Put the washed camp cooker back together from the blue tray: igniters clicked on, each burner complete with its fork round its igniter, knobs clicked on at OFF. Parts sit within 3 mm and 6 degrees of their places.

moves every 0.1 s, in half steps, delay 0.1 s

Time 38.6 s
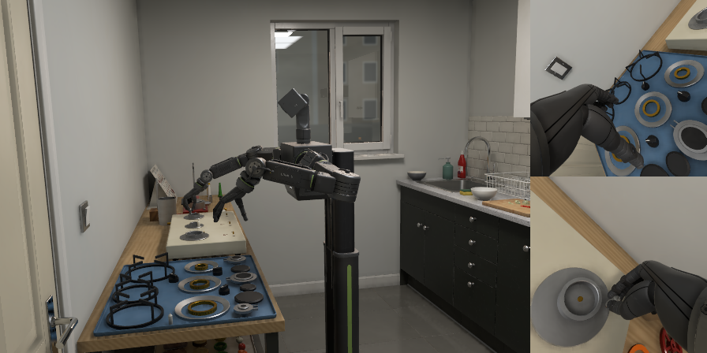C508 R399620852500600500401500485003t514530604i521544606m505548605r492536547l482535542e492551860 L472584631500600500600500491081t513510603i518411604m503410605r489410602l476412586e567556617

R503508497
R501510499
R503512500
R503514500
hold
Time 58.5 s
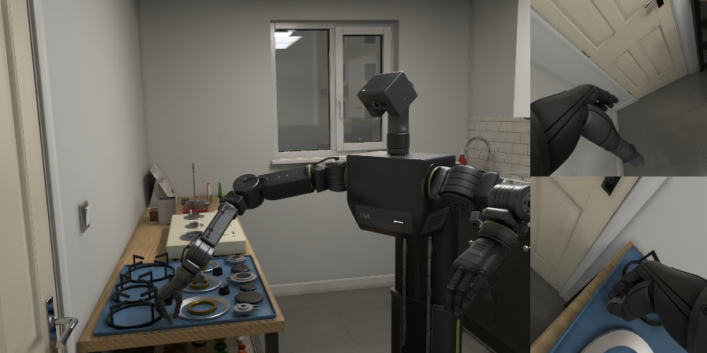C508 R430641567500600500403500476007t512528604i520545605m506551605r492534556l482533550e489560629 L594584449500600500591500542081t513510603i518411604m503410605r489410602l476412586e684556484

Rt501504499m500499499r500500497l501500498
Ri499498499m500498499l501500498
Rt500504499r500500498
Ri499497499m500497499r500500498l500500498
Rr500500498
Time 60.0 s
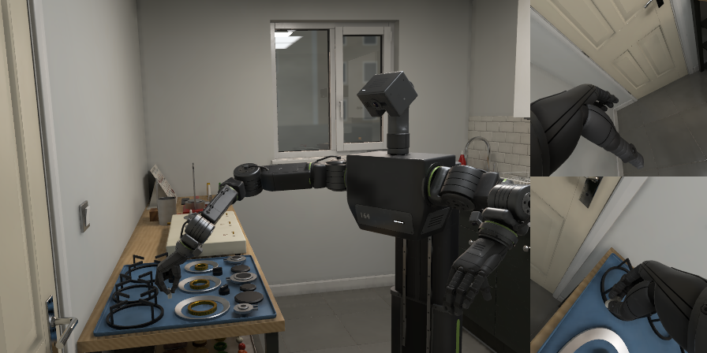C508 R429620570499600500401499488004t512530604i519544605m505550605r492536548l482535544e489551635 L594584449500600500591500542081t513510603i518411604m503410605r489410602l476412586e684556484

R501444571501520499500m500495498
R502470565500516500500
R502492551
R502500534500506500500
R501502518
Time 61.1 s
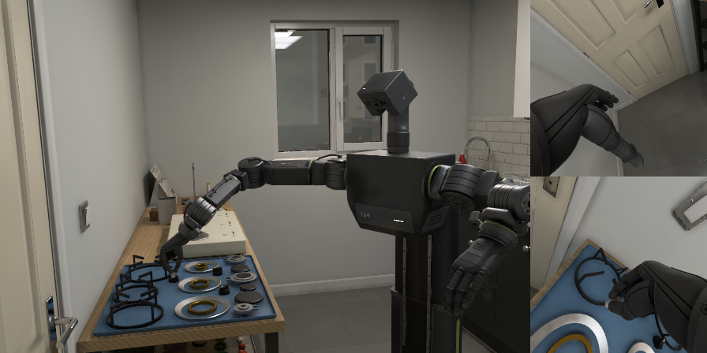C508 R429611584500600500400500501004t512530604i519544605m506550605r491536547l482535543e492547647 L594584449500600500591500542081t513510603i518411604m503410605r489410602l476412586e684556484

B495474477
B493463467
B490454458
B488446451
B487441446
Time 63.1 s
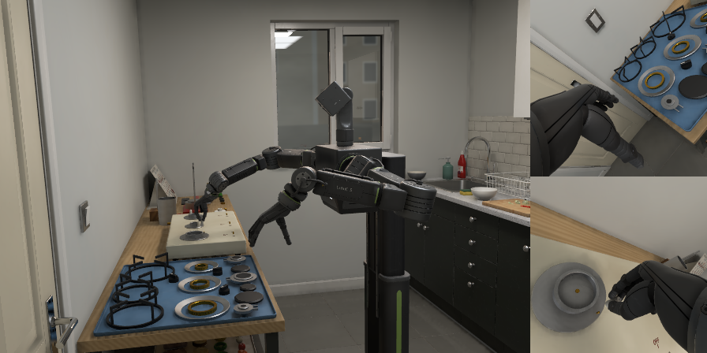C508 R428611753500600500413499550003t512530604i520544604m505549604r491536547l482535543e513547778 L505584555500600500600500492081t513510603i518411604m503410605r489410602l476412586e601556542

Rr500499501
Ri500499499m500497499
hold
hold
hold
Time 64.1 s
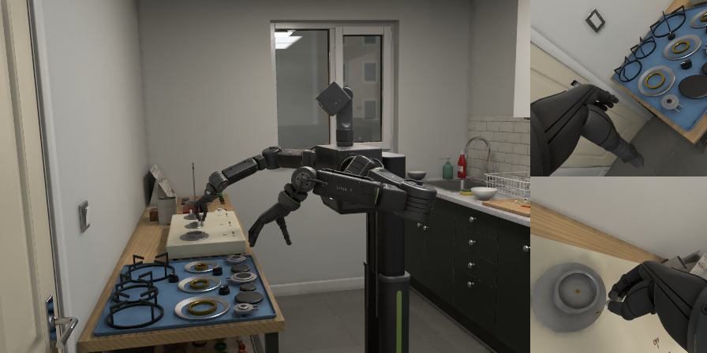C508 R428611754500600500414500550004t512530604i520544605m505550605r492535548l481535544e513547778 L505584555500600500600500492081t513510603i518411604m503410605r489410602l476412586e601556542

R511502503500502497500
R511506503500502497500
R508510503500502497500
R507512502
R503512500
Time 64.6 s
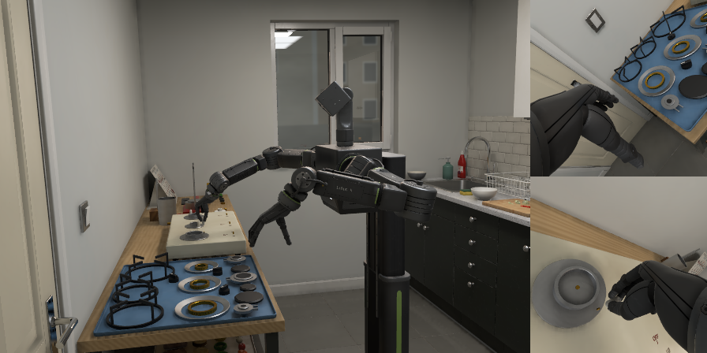C508 R430612754501600501414501551004t512530604i520544605m505550605r492535548l481535544e514547778 L505584555500600500600500492081t513510603i518411604m503410605r489410602l476412586e601556542

R503512500
R501512501
R501514501
R501514501
R503512500
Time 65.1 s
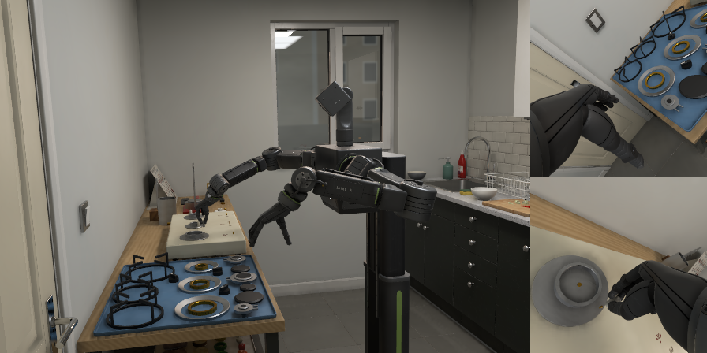C508 R430615754502600501414501552004t512530604i520544605m505550605r492535548l481535544e513548778 L505584555500600500600500492081t513510603i518411604m503410605r489410602l476412586e601556542

R503512500
R503512500
R503512500
R503514500
R501514501
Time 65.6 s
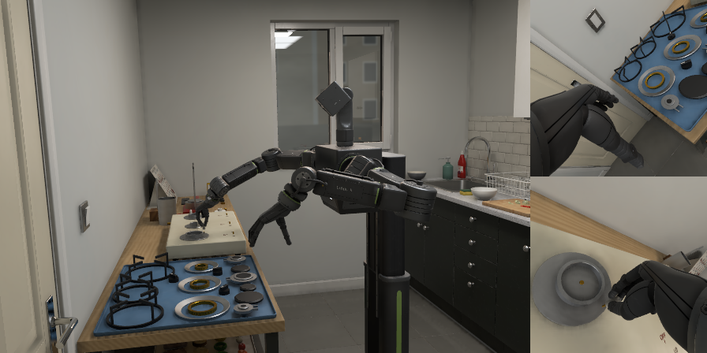C508 R430618754502600501414501551004t512530604i520544605m505550605r492535548l481535544e513549777 L505584555500600500600500492081t513510603i518411604m503410605r489410602l476412586e601556542

R501512501
R501512501
R503512500
R503512500
R503512500
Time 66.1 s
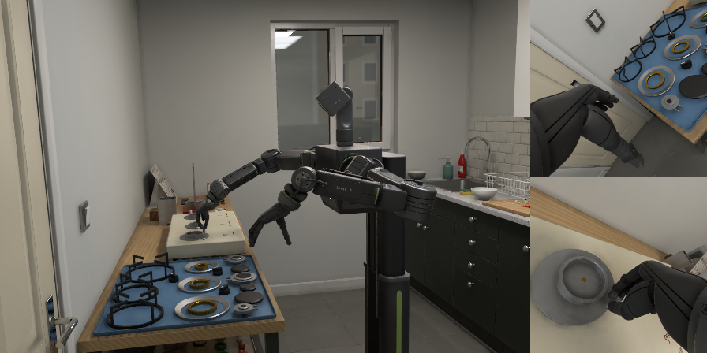C508 R430621754502600501414501551004t512530604i520544605m505550605r492535548l481535544e512550777 L505584555500600500600500492081t513510603i518411604m503410605r489410602l476412586e601556542

hold
hold
R501504501t500506498m500496498r500500501
Rt500507498i499498500
Rt500508497m500495498r500501500
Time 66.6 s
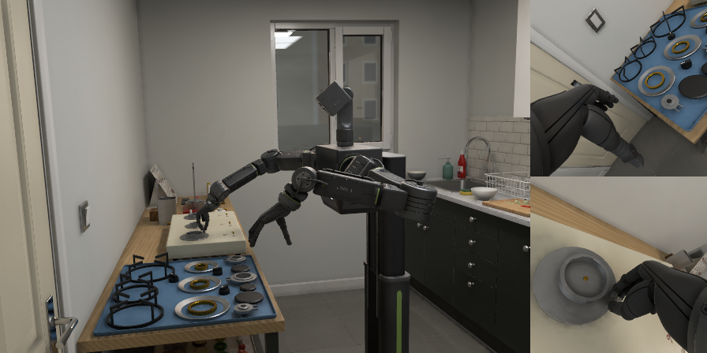C508 R430622754501600501414501551004t512530604i520544605m505549604r492535548l481535544e512551776 L505584555500600500600500492081t513510603i518411604m503410605r489410602l476412586e601556542

R501500501t500508498r500501499l501500499
Rr500501498
Ri500498499l500500499
hold
hold
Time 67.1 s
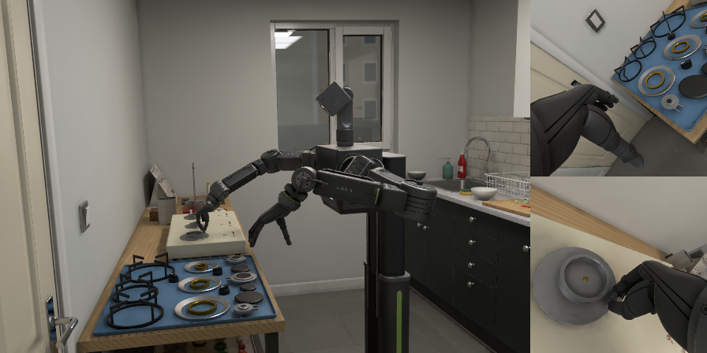C508 R430622754501600501414501551003t512530604i520543605m505549604r492536547l482535543e512551776 L505584555500600500600500492081t513510603i518411604m503410605r489410602l476412586e601555542

hold
R501504501
R501508501t500513495i499497498m500493497
R501512501t500516494i498495498m500491497
R501514501m499491496
R501516501m499491496
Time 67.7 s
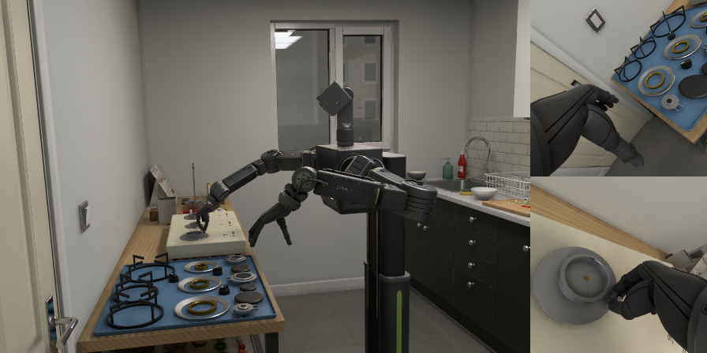C508 R430622754501600501414501551002t512531604i519542604m506549604r492536547l481535543e512551776 L505584555499600500600501492081t513510603i518411604m503410605r489410602l476412586e601555542

R501518501t501516494
R501518504
R501518504
hold
Ri500498499
hold
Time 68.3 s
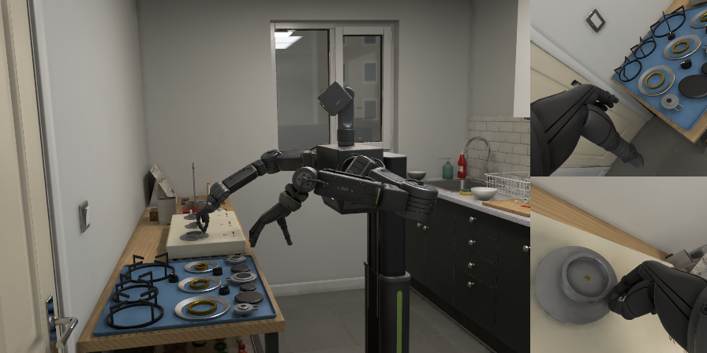C508 R430623754501600501414500551001t511531604i518540604m505549603r492536547l481535543e511551776 L506584555499600500600501492081t513510603i518411604m503410605r489410602l476412586e600555542

hold
Lm500501500
Li498500500m500513500r500507501l500501501
Li497500500m500540488r500532497l501517506
Ri501500500 Li496500500m501547471r501553476l505544499
Li497500500m502537460r502547460l506553476
Li498500500m502516468r502525458l504537460
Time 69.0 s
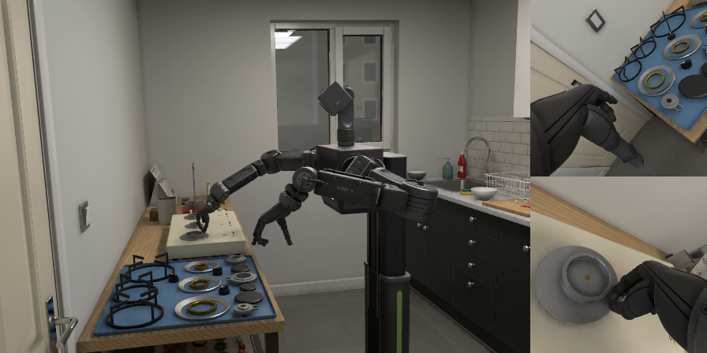C508 R430623754501600501414500551001t512531604i519540604m505549603r492536547l481535543e511551776 L506584555499600500600501492065t513510603i514411604m504454587r491453591l479442591e601555542

Lr501505474
Ri498496498 Lr500501492l500499485
Lr500500498l500499495
R500510503t500508497i499499499m500495498 Lr500500498
R501504501t500501500i501502501m500499500 Lr500500498
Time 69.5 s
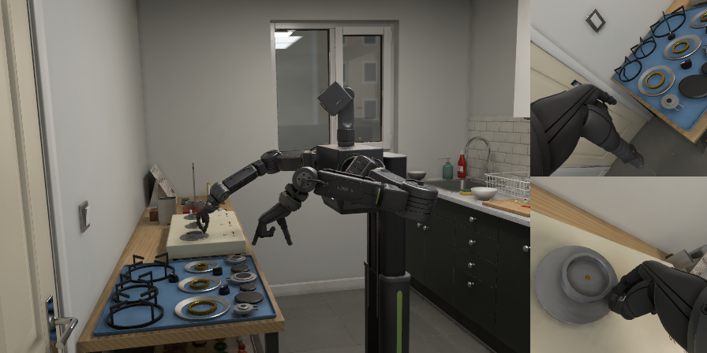C508 R430623754501600501414500551000t512532604i518538603m505549603r492536547l481535543e511551776 L506584555499600500600501492061t513511603i513411604m505463563r491467557l482467552e600555542

R501500501t500499500i501503501m500501500 Lr500500499
R501498501t500498500i501503501m500502500
Rt500498500i501504500m500502500
Rt500498500i501504500m500503500
R504492502t501494500i501512501m500506501r500498502l500499503
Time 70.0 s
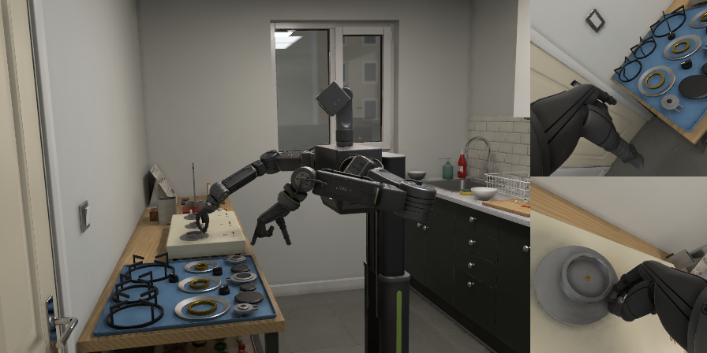C508 R430623754502600501414501551006t512528604i520542603m505552604r492536547l481535543e511551776 L505584555500600500600500492061t513511603i513411604m505463563r492467556l482467551e601555542

R503486500t501494500i500512501r500498503
R501472501i500510501m500503501r500498506l501499505
R501452501
R501430501i500502501l500500502
R503416500i500501501r500500502l500500501
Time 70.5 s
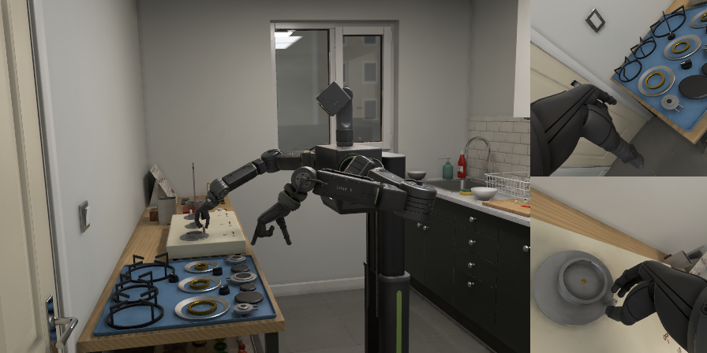C508 R430618754501600501414501551021t512522604i520555605m505557605r492534553l482534548e512550777 L505584555500600500600500492061t513511603i513411604m505463563r492467556l482467551e601556542

R503418500r500500502l500500501
R503432500
R503454500
Rr500500501l500500501
R501490501
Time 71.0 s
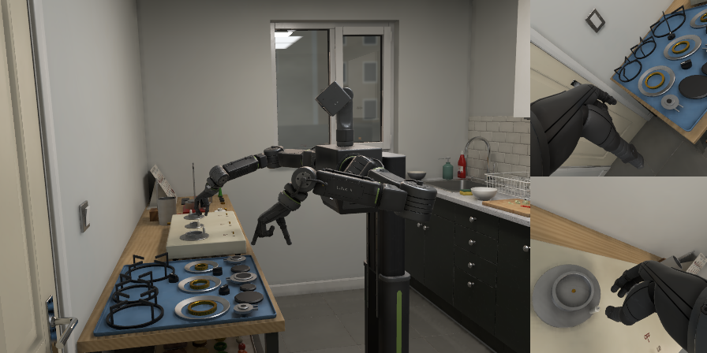C508 R430604754501600501414501551022t512522604i520556606m505557605r492534555l482534549e515546779 L505584555500600500600500492061t513511603i513411604m505463563r492467556l482467551e601556542

hold
Rl501499501
hold
Ri500501500
Rt500497501i499505501m500497499
Rt500487502i498516502m499487489
Rt500476501i496525500m499482475
Rt500472498i494526497m500484465
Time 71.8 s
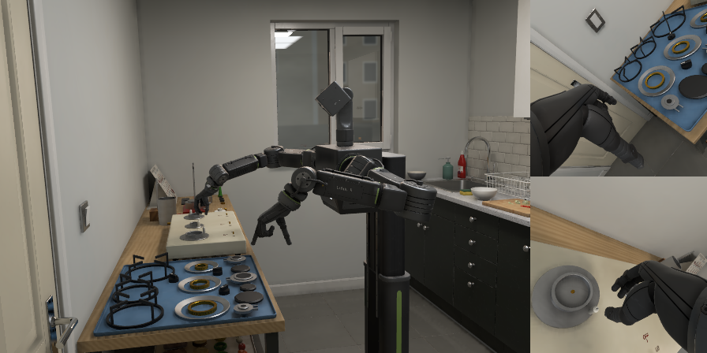C508 R430604754502600501414501551026t512518605i520562607m505552602r492534556l482533550e515546779 L505584555500600500600500492061t513511603i513411604m505463563r492467556l482467551e601556542

Rt501479497i495518496m501492470
Rt500488497i496509497m501498482
Rt500495499
Ri499501500
Rt500501501i500499501m500500499 Li500501500
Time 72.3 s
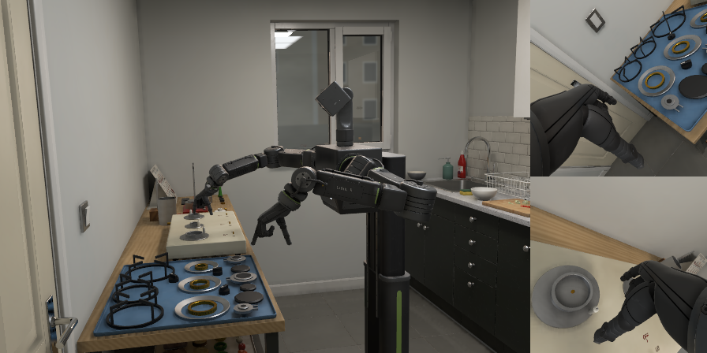C508 R430604754502600501414501551060t513490603i513589604m505537563r492534556l482533550e515546779 L505584555500600500600500492061t513511603i513411604m505463563r492467556l482467551e601556542

R503498489500498500500t500512502i500487502 L498498504t500494501i500506501
R503498472500496500500t500512501i500488501e490492490 L493498510t500489501i500511501
R505498442499492499500t500512501i500490501e482490484 L491500511t500488501i500515501
R509498411497488500500i500491500e469494474 L494500508t500487500i500514500
R511498384497482500500i500489500e467494468 Lt500488500i500512500
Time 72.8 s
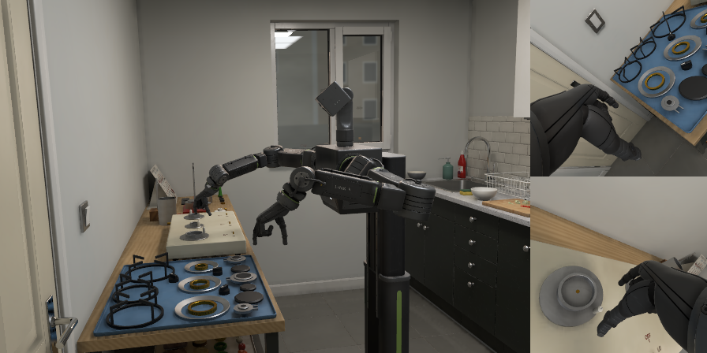C508 R430604750502600501413501550044t512500605i513577605m505537563r492534556l482533550e514545778 L504584556500600500600500492046t513501605i513422605m505463563r492467556l482467551e600555541

R513500369497478500500t500503498 Lt500489500i500505500
R511500367497474500500t500507499i500496500 L493500513t500494500i500504500
R511498370497474500500t500509500i500498500 L477498528500498500500t500501500i500501500
R509500383496474501500t500502500i500494499m500500499l500500499 L452500551501496501500t500490499i500512499m500500498r500499499l501500499
R509502394496476501500t500500499i500499500m500500499e465500458 L428502575503494500500t500499500i500501500m500501500
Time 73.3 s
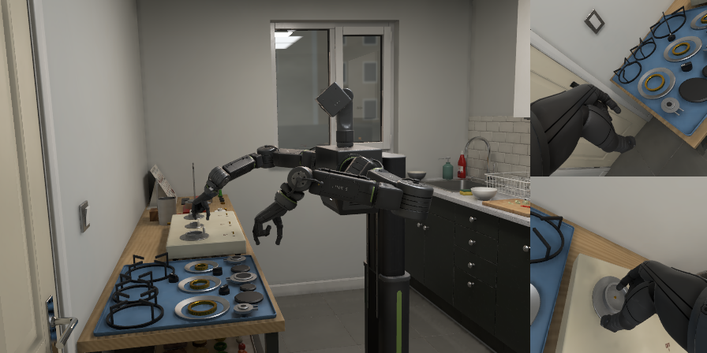C508 R432604725502600499407502536029t513510605i513567605m505537563r492534556l482533550e506544770 L502584558500600500600500492028t513489605i513434605m505463563r492467556l482467551e598554541

R509504403496476501500t500501500i500499500m500499500e467498457 L412506593503494500500t501489499i501510499m500500499
R509504405496476501500t501509499i501494499m500500499r500500499 L406508601503492500500t500503500i500495500m500500501
R509508405497478500500t500503500i500501500m500500501r499500500 L403514604501492501500
R509510405496478501500r499500500 L403518604503490503500r500500501
R509512405496478501500m500500501r500500501l500500501 L405524603503490503500e355440539
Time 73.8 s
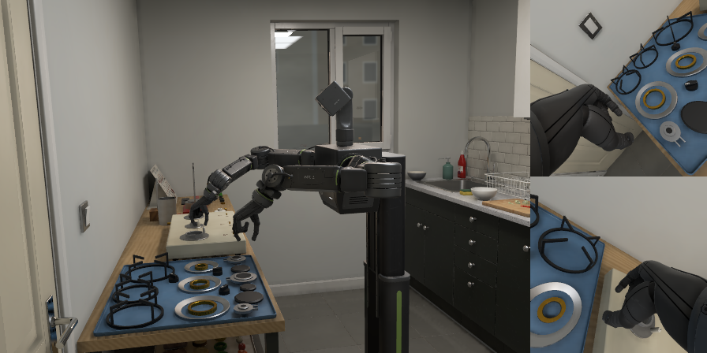C508 R433605704501600498402502520021t513515604i513561605m505536562r492534555l482533550e499545762 L485585575500600501600500497022t513484604i513437605m505463562r492466555l482467550e576539539

R510516407496478501500 L405530603504490502500
R510520410496478501500e471508444 L406536601504490502500
R509526411497478500500 L409544599504490502500
R509532414497480500500r500500499 L412556596504490502500
R509538417496480501500 L415566590503490503500e378516578
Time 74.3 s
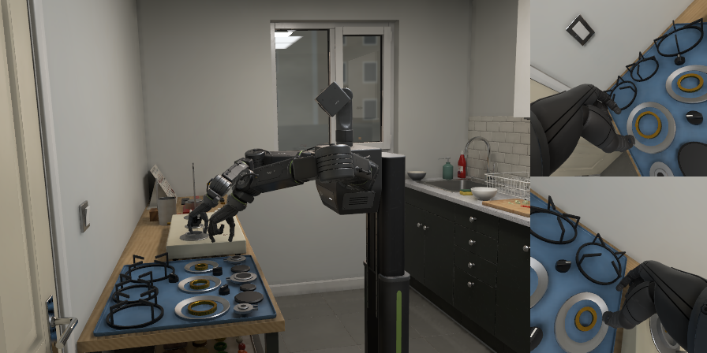C508 R435609684501600496400502505025t513513604i513565605m505536563r492534556l482533550e493547751 L465592595500600504600499504025t513487604i513435605m505463563r492466556l482467550e547530549

R509544425497482503500 L420580585503490503500e388532580
R507552432497482503500 L429592576503490503500e401546579
R508560442499484501500 L441606565504490502500e415560576
R507566452497486500500 L454616553504492502500
R506564466499488501500 L467616538503492503500
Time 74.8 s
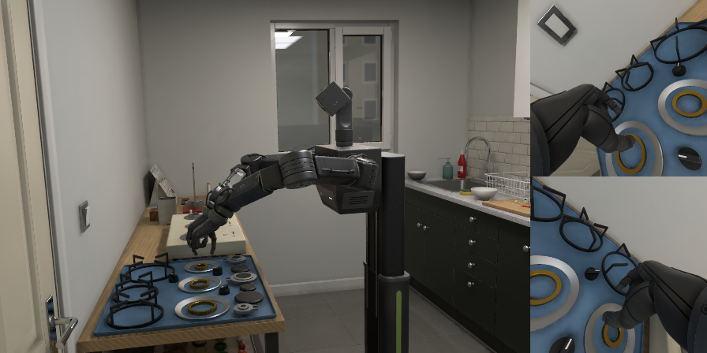C508 R436618669502600495400501492025t513513604i513565605m505536563r492534555l482533550e490552740 L449608612500600506599499511025t513487604i513435605m505463563r492466556l482467550e525536565

R505560479499490501500 L480608525501494501500
R505548487499492501500 L488588514
R503536494 L496568507501496501500
R504522499 L500542503
R503510500499498501500
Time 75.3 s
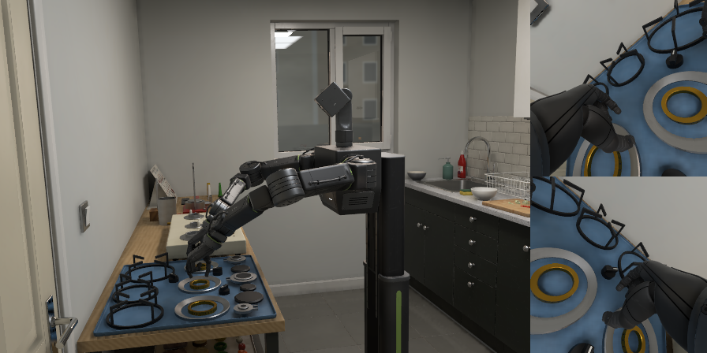C508 R436630664502600494401501485025t513513604i513565605m505536563r492534555l482533550e489559735 L444629617500600507599499515025t513487604i513435605m505463563r492466556l482467550e518549573

hold
hold
L503500500
hold
R504500499
R504506493 L503504509
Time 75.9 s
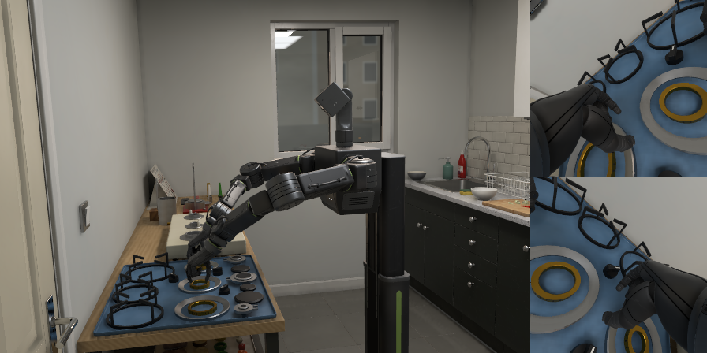C508 R436632664501600493401500484025t513513604i513565605m505536563r492534555l482533550e489560735 L444632617499600508599500516025t513487604i513435605m505463563r492466556l482467550e518552573

R506514489 L502514517499500501500
R506532489e500516477 L502530520e485518525
R504546493 L503546514
R504554496 L503552509
R504552499 L503552503
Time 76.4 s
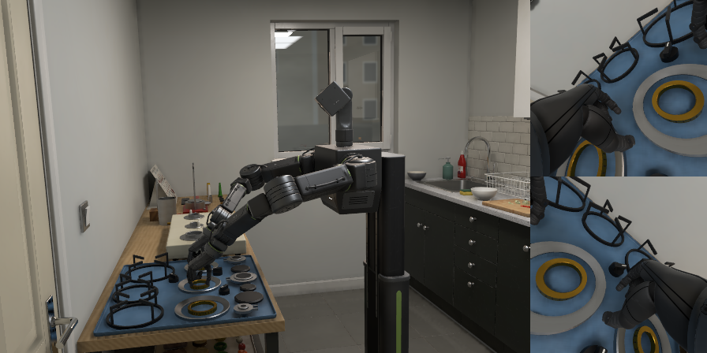C508 R437637662502600493401500484025t513513604i513565605m505536563r492534555l482533550e489562733 L443637620499600507599500516025t513487604i513435605m505463563r492466556l482467550e516554576

R503542500 L503542500
R503532500 L503532500
L503518500
R503508500
Ri500501500
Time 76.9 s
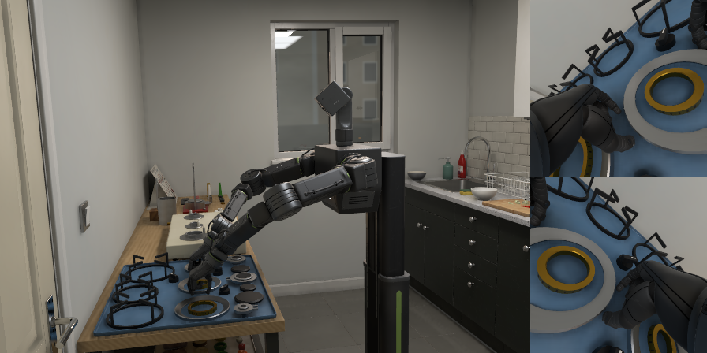C508 R437644662501600493401500484025t513513604i513565605m505536563r492534555l482533550e490568730 L444644620499600507599500516025t513487604i513435605m505463563r492466556l482467550e516560578

Li499500501
L500504500499500499500
hold
L501504499
hold
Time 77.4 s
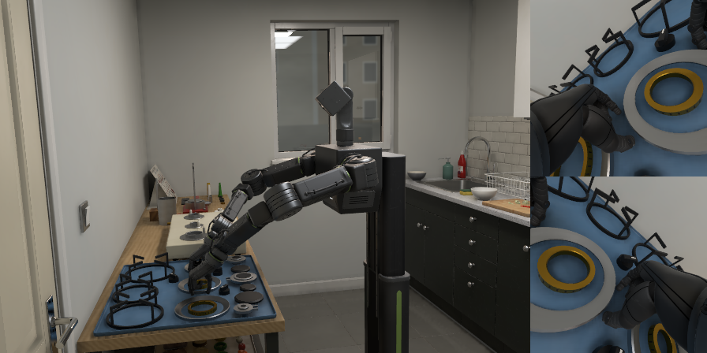C508 R437644662501600493401500484025t513513604i513566605m505536563r492534555l482533550e490568730 L443644620499600507599500516025t513487604i512435606m505463563r492466556l482467550e516560579

R501502501 L503502500i500498500
R501500501t500499501 L503500500
R500498500
R501498499 L501500501500500500500
R502498496 L501500504
R504498493 L501500507i500498500
R504500490 L501500513
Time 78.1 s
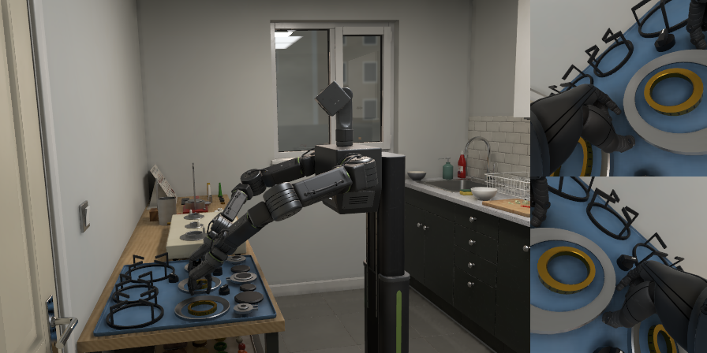C508 R437644661501600493401500484026t512513605i513566605m505536563r492534555l482533550e490568730 L443644620498600506599501516026t513487604i512435605m505463563r492466556l482467550e516560579

R505500487 L501500513
R504500490t501500499 L501500513
hold
hold
R503498497t502501500
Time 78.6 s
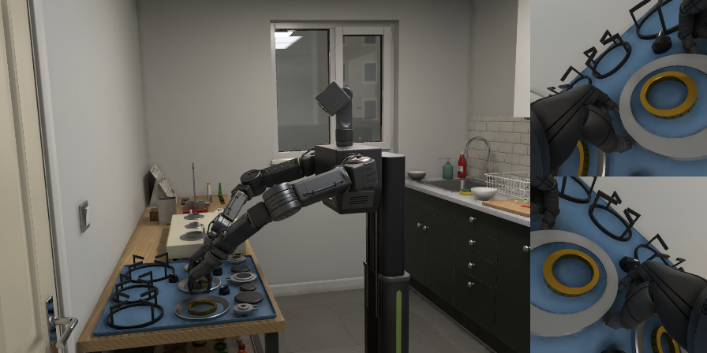C508 R437644660501600493401500484026t511512604i512566605m505536563r492534555l482533550e490568729 L443644622498600506599500516027t511487604i512433605m505463563r492466556l482467550e515560580

hold
Ri501499500 Lt503499501i501501500
hold
Rt503501500
R503496497 L503498503
R503486497i501499501 L503488503t504499500i501502500
R503472497e494482500 L503472503
R503452497t504502500e491470505 L501450501e497466494
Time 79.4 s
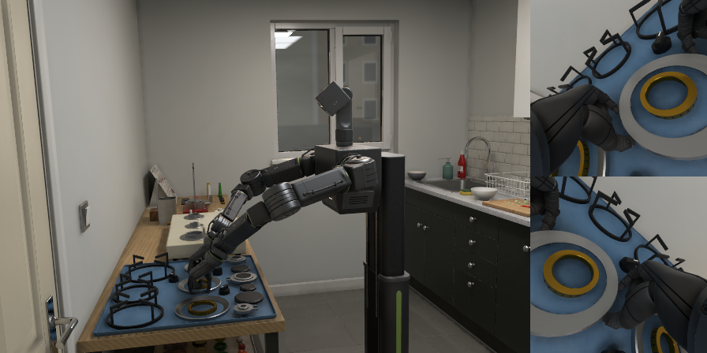C508 R437644660501600493401500484026t512512604i512566606m505536563r492534555l482533550e490568729 L443644622499600506599500516026t511487605i512433605m505463563r492466556l482467550e515560580

R503432497i501498500e491460508 L500432503t504499500e496454490
R499412499e491452514 L500414503i501502500e500444489
R496398498e493448515 L497398506t505499500e503440489
R489392497e493442510 L490392504e502436493
R482392498t504502500 L482392504500498500500i501503500
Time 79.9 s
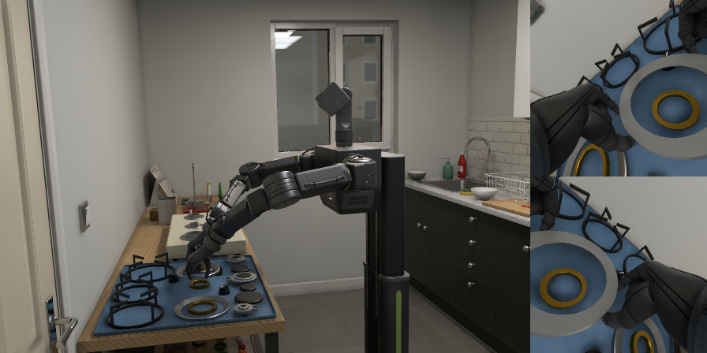C508 R436629660501600493401500484026t512513604i513566606m505536563r492534555l482533550e489560732 L443629622499600506599500516027t512488605i513434605m505463563r492466556l482467550e515551577

R472404497 L473404504
R463418496500498500500i501498499 L465420504t505498499
R458442496t505502500 L459440503
R458460496 L456460503
R465480495 L463480502
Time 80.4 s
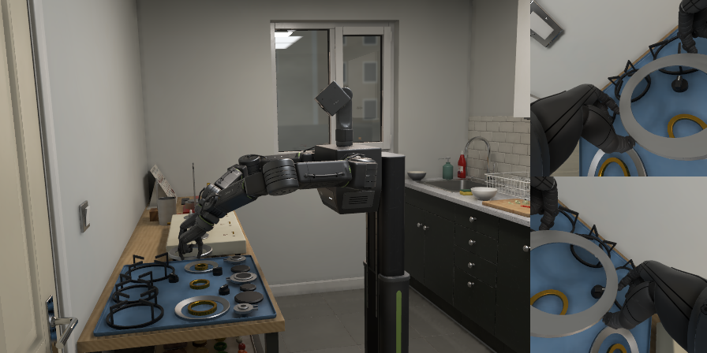C508 R429613660501600494401500483026t512513604i513566605m505536563r492534555l482533550e488551732 L436613622499600506599500517027t512488604i513434605m505463563r492466556l482467550e515542578

R475492497i500497500 L473492504t505497500
Rt505503500
L496498504i500502499
hold
Lt505497501
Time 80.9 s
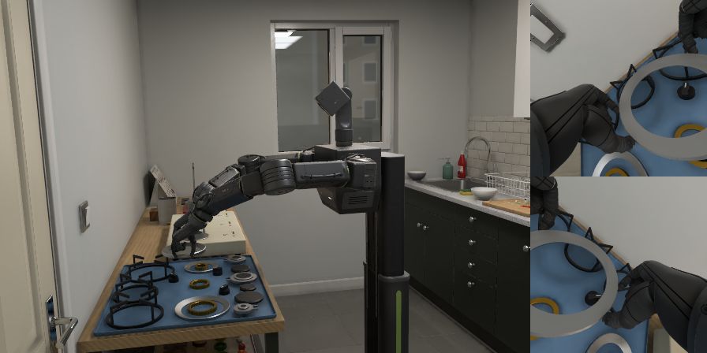C508 R425611660501600494401500483026t512513604i512566605m505536563r492534555l482533550e487551730 L431611622499600506599500517026t512488604i513434605m505463563r492466556l482467550e513542581

hold
Lt505496500
Rt506503500 Lt505496500
Li500502501 B500499499
Li501502501
R503496497i501497500 B501497498
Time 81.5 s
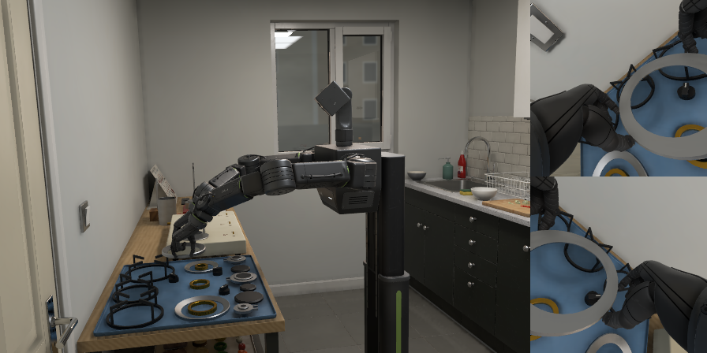C508 R425611660501600494401500483026t512513604i512566605m505536563r492534555l482533550e487551730 L431611622499600506599500517025t512487605i512434605m505463563r492466556l482467550e513542581

B501496498
Lt506498500 B501495497
B501495497
B501495496
Ri501497500 B501494496
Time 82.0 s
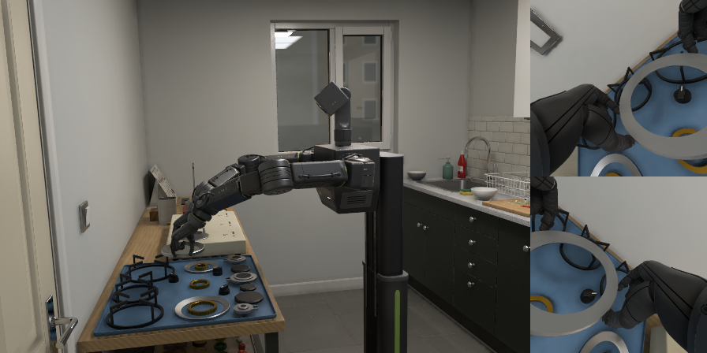C508 R424611663501600494401500484026t512513604i512566605m505536563r492534555l482533550e487551732 L430612625499600506599500516025t512486605i513434606m505463563r492466556l482467550e512542583

B502493495
B502492495
Li501503499 B502492494
B502491494
Lt506498499 B502491494
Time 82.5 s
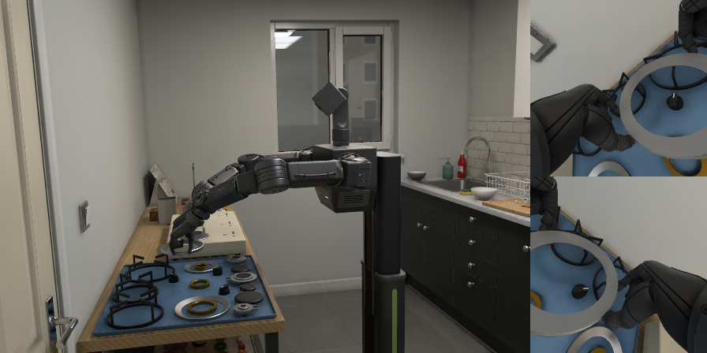C508 R422611669501600494401500486026t512513604i513566605m505536563r492534555l482533550e487551738 L428612632499600506599500514025t512487605i513434606m505463563r492466556l482467550e509542588

B502490494
Lt506498499 B502490493
Lt506498500 B503489493
Rt506504500 B503489492
Ri501497500 B502489492
